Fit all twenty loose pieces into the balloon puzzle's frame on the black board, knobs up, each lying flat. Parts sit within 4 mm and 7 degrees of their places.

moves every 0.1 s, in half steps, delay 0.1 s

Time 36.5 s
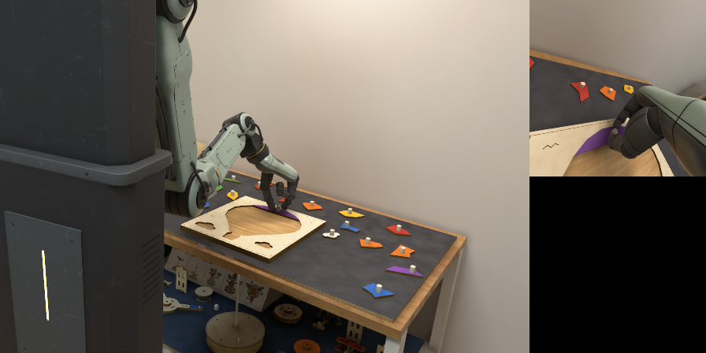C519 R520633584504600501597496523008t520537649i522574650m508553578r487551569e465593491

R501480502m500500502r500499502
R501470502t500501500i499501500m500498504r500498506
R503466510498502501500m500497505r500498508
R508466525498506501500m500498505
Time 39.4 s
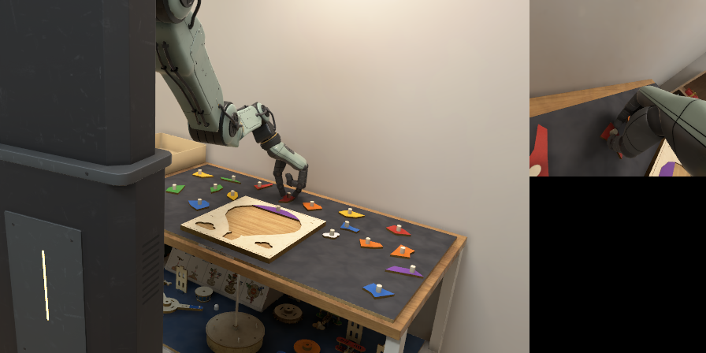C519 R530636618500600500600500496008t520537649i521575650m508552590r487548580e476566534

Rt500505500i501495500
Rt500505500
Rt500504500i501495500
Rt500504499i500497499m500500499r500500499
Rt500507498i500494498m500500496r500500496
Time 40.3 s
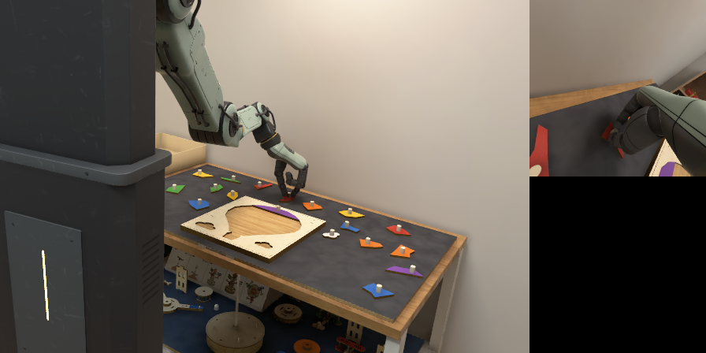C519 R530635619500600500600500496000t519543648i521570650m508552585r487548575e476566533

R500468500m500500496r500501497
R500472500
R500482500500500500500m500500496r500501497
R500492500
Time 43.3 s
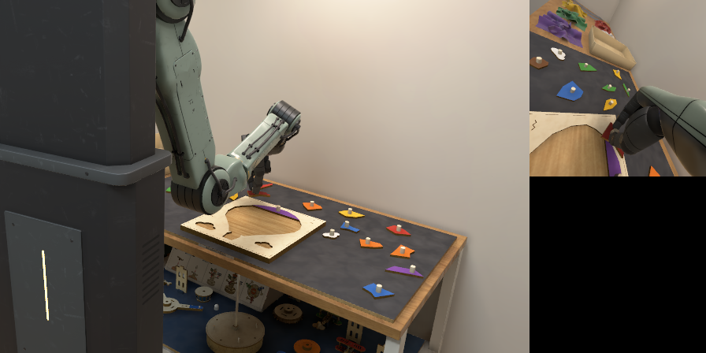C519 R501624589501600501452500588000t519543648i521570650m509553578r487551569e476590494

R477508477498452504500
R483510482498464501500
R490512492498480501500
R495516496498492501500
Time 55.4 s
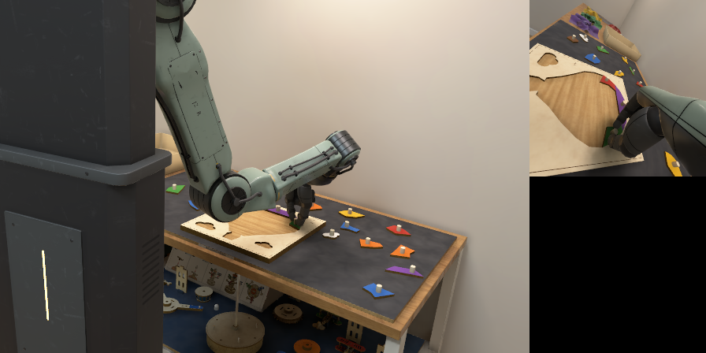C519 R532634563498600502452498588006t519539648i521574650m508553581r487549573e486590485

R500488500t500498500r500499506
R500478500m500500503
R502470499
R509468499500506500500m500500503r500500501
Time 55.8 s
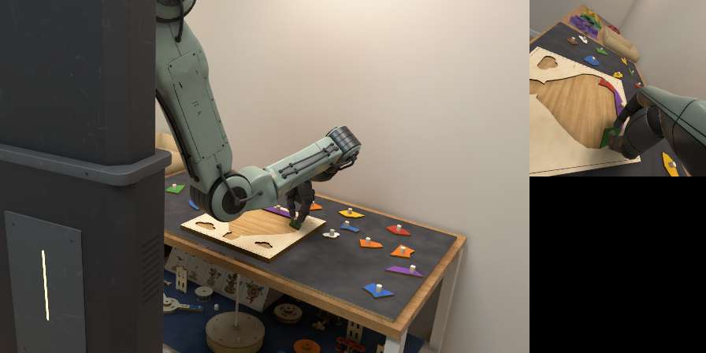C519 R532629563499600502452498588008t519537648i521576650m508553585r487548579e486590486

R520470502500514500500m500500503
R540476504500526500500t500500501
R564486506500540500500m500500502
R583494506498554501500m500500502
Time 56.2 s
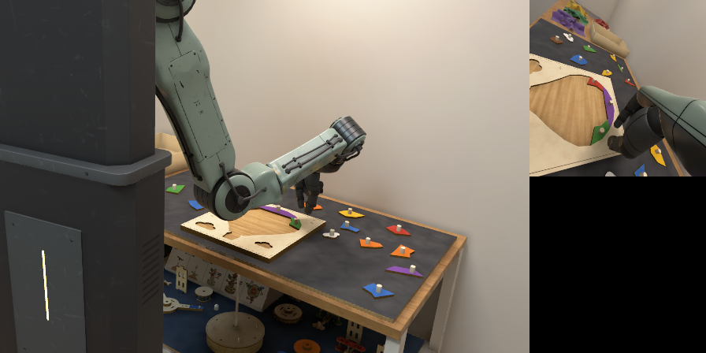C519 R541624564499600502471498596009t519537649i521576650m508553588r487548579e489589486

R593498507498562501500
R597500507499564498500
R598500509499566498500
R598500509499568498500
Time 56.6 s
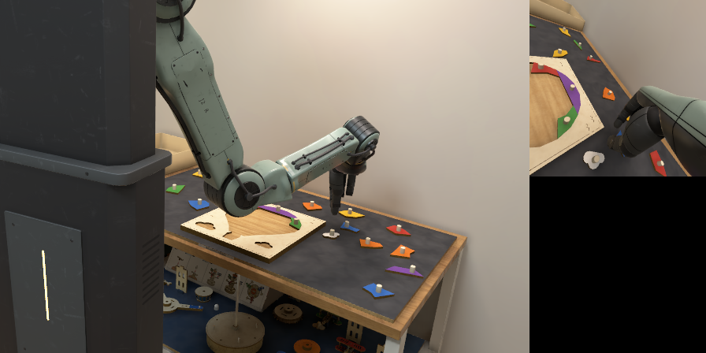C519 R562624566498600501519499598008t519537649i521576650m508553589r487548579e494587488

R600500508498566497500
R600500508498566497500
R600500508500568496500
R596504508500566496500
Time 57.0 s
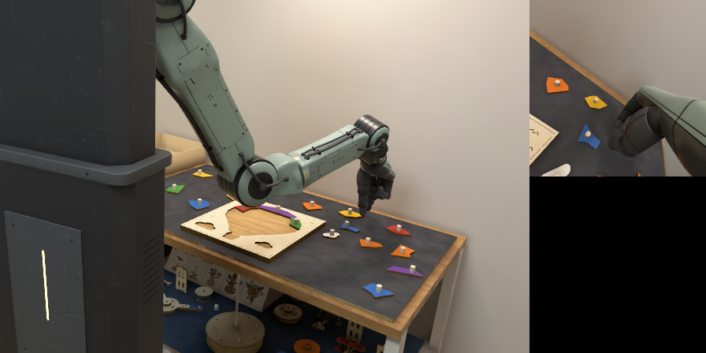C519 R584624568498600501565501576008t519537649i521576650m508553589r487548579e500582493

R591510508498562497500
R580514508498554497500
R561514505498542497500
R539514502500526496500
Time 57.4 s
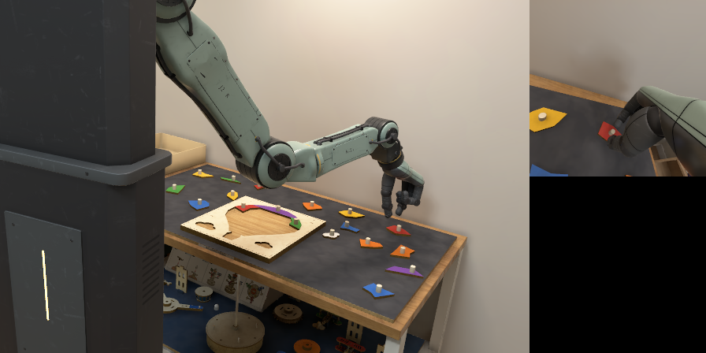C519 R602627570498600500589502545008t519537649i521575650m508553589r487548579e509574501

R517510501500512496500
R505508501498506497500
R501502502499502498500
hold
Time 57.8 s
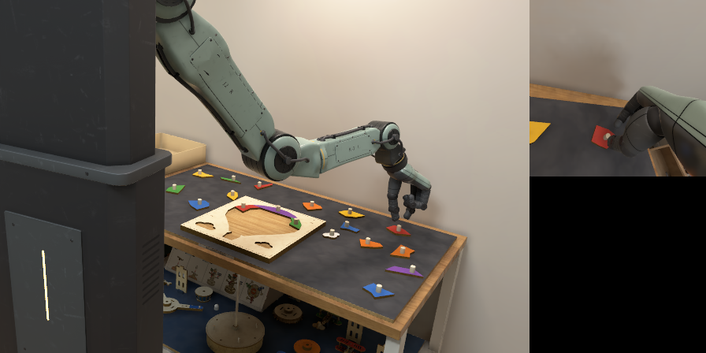C519 R604628570500600500592500539008t519537649i521575650m508553589r487548579e510573502

hold
hold
hold
R500510500
R500522500
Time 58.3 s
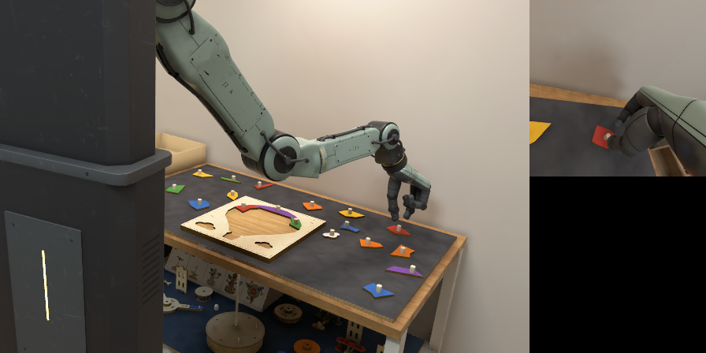C519 R604629570500600500592500539008t519537649i521575650m508553589r487548579e510573502

R500526500
R500526500
R498522501
R497516499
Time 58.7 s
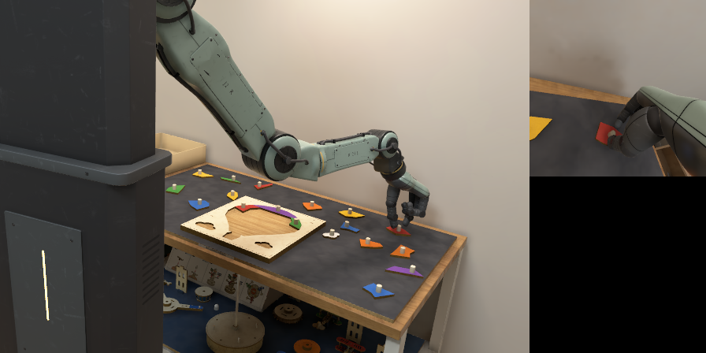C519 R604635570500600500592500539008t519537649i521575650m508553589r487548579e510573502

R499508498
hold
R500500500
Rt500503500
Rt500506500i500496501
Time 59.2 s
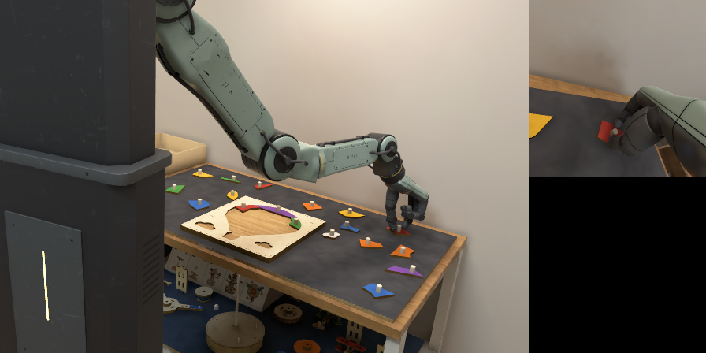C519 R604636570500600500592500539008t519537649i521575650m508553589r487548579e510573502

hold
Ri500495500
R500500500t500503499
Rt501507498i501492498m500499497r500501498
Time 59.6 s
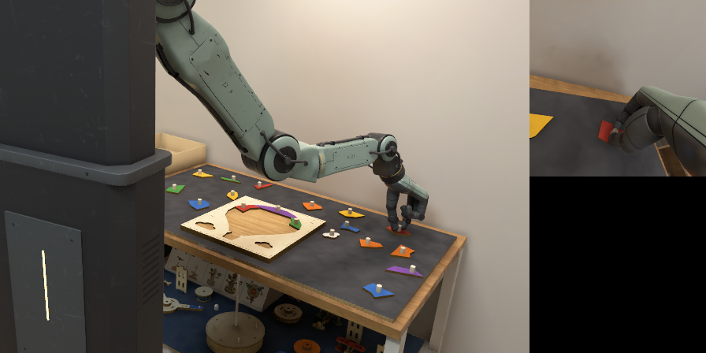C519 R604636570500600500592500539001t519542649i521571651m508553589r487548579e510573502

Rt501507498m500499496r500500496
R500492500i501493498
R500484500t501507498m500500496r500500497
R500474500m500500496r500500497
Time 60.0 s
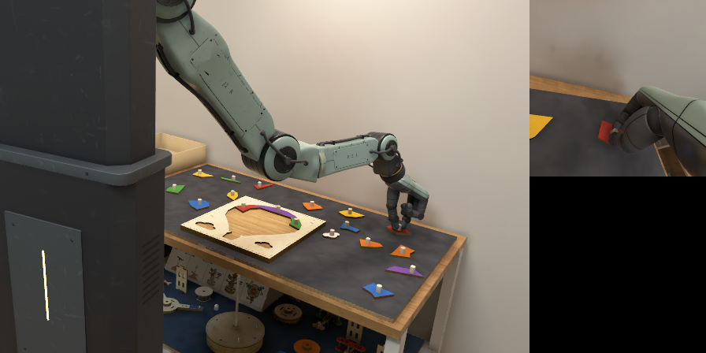C519 R604634570500600500592500539000t519543649i521570650m508552585r487548575e510573502

R500468500m500500496r500500497
R500472500m500500496r500501497
R500482500
R500490500m500501497r500501497
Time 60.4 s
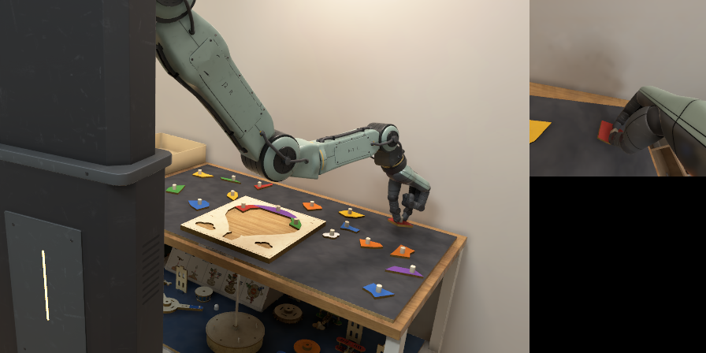C519 R604629570500600500592500539000t519544648i521570650m508552580r487549572e509573502

hold
hold
Rm500500499r500501499
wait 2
R494498501500496500500
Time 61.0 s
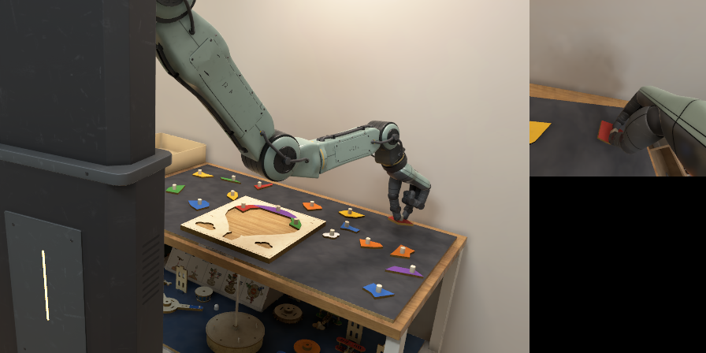C519 R604628570500600500592500539000t519544648i521570650m508553578r487551569e510573502

R485494502500492500500
R463488501500480500500
R443486502500466500500
R418486503500452500500
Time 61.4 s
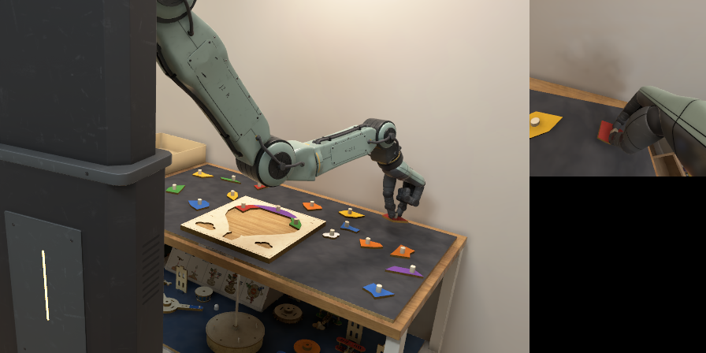C519 R597626570500600500585500553000t519544648i521570650m508553578r487551569e505577499

R400488504500442500500
R391492505501436502500
R387496507499434503500
R387500507499434503500
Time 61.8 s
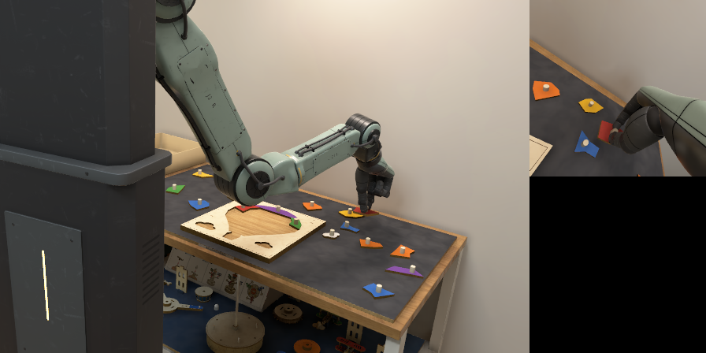C519 R573624571501600500552499586000t519544648i521570650m508553578r487551569e495585492

R387502507499434503500
R387502507500434504500
R386500505500434504500
R386500505499434503500
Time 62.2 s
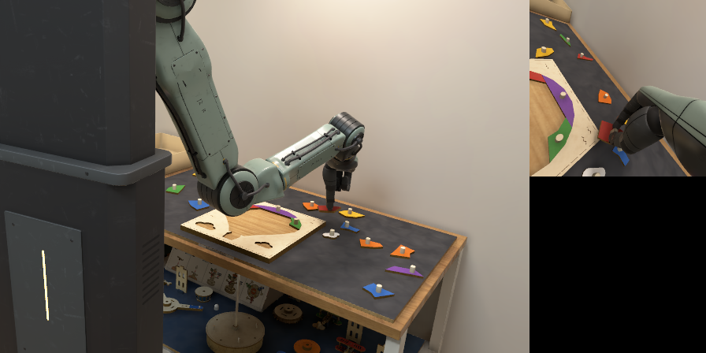C519 R549624572501600500504500600000t519544648i521570650m508553578r487551569e488589488

R389502506499434503500
R387500507499432503500
R387500507499432503500
R386502505498434504500
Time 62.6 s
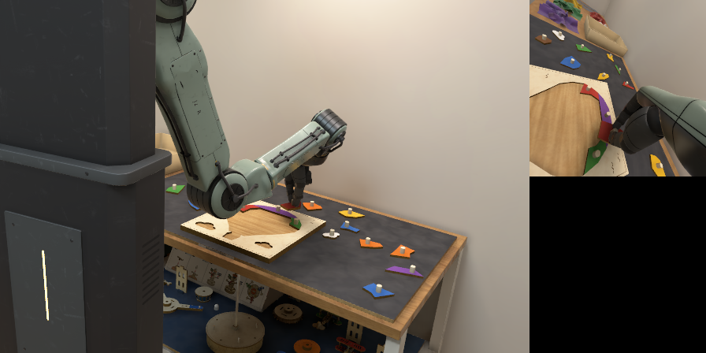C519 R524624573502600501455500589000t519544648i521570650m508553578r487551569e483590489

R386502505498436504500
R392502506499436503500
R401506506499440503500
R419508504498452504500
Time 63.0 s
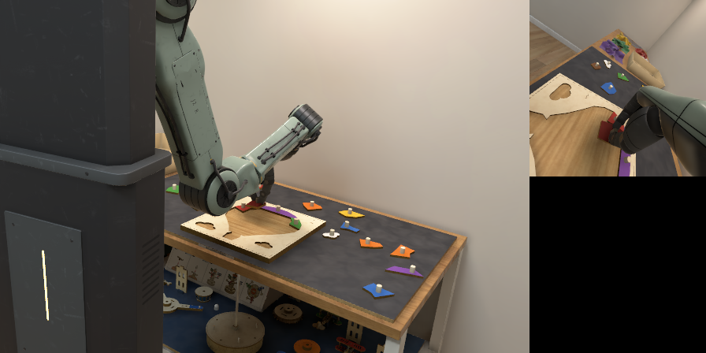C519 R500624573502600501419501559000t519544648i521570650m508553578r487551569e479590493

R441510503498466504500
R468514501499480503500
R487516501
R496516500500498504500
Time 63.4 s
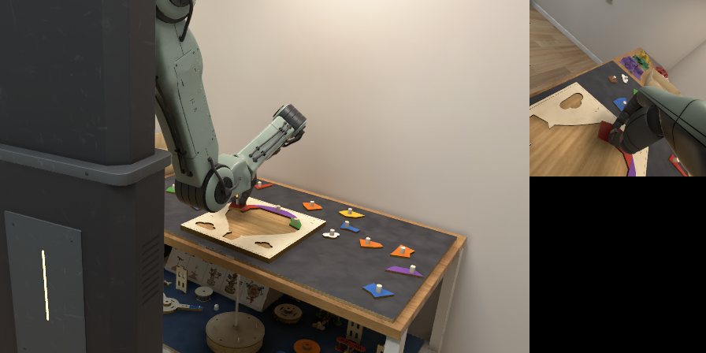C519 R492627574500600500410500544000t519544648i521570650m508553578r487551569e477590494

R500516500501500506500
R502516499
R502518499
R500516500
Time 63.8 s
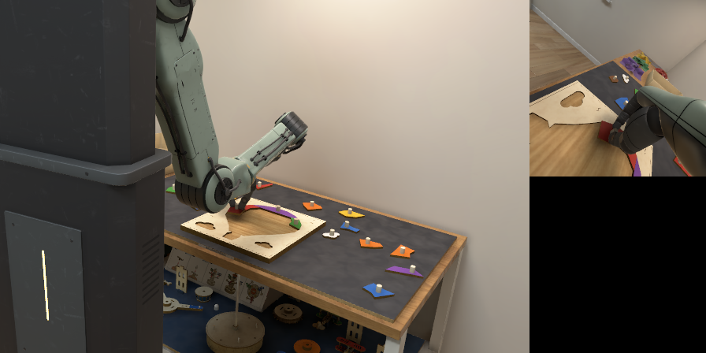C519 R492631574498600500410498544000t519544648i521570650m508553578r487551569e477590494

R498514501
R494508510
R491504520
R491502520
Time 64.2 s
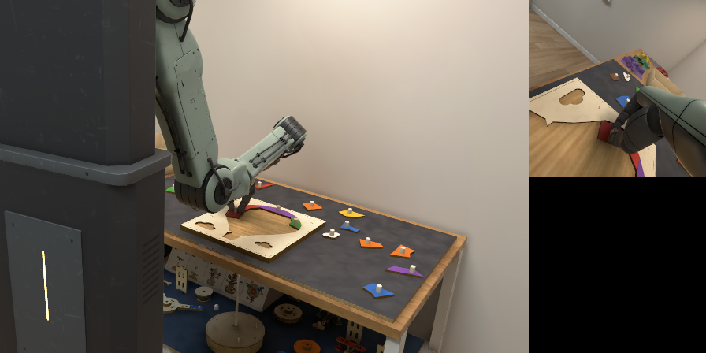C519 R491633576498600500410498544000t519544648i521570650m508553578r487551569e477590495

R494500513
R499500505502500499500
R500502500
hold
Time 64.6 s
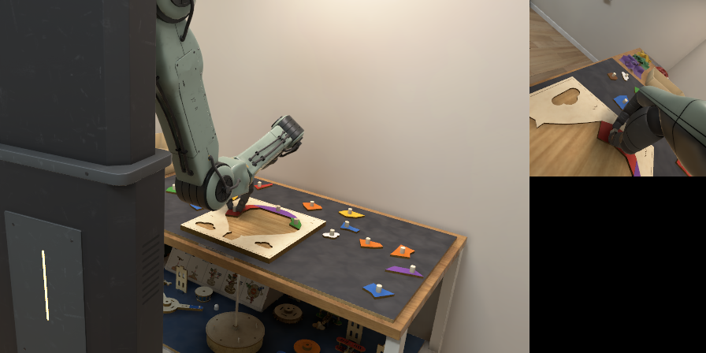C519 R490634577498600501410498544000t520543649i521570650m508553578r487551569e477590495

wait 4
Rt500503499i500497499
Rt500501500i500500501
Rt500499500i500501500
hold
Rt500499500i500501499
Rt500499500i500502500
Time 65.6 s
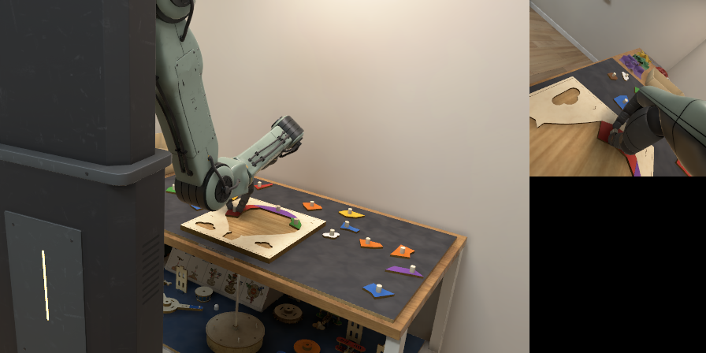C519 R490634577498600501410498544002t519542649i521571650m508553578r487551569e477590495

Rt500495500i499505500m500500501r500500501
Rt500494500m500500502r500499505
Rt500494500m500497505r500498507
Rt500496500m499499508r500498508
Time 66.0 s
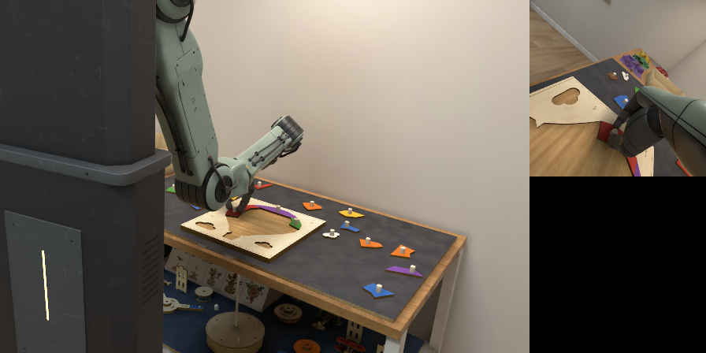C519 R490634577498600501410498544009t519536649i521576650m509553580r487549573e477590495

R500496500t500499500
R500488500t500501500m500501505r500500503
R500478500r500500502
R498470501m500500503
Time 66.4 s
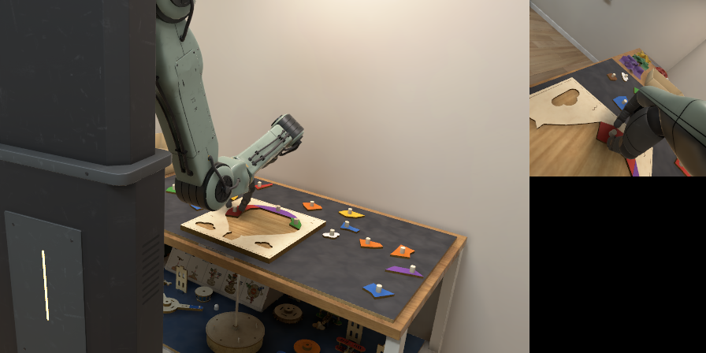C519 R490631577498600501410498544009t519536649i521576650m508552587r487548579e477590496

R489468502500496500500t500501500
R476468503500492500500
R455476506500488500500m500501501
R429488510499482498500
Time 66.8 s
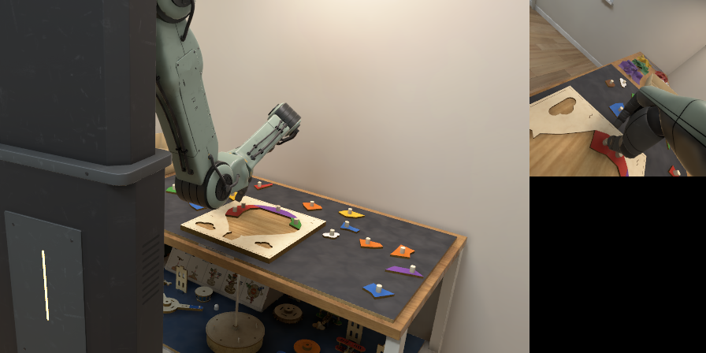C519 R484624578498600501408498539008t519537649i521576650m508552589r487548580e475589497

R407496511499476498500
R394498514500474500500
R388500516498472501500
R385502515498470501500
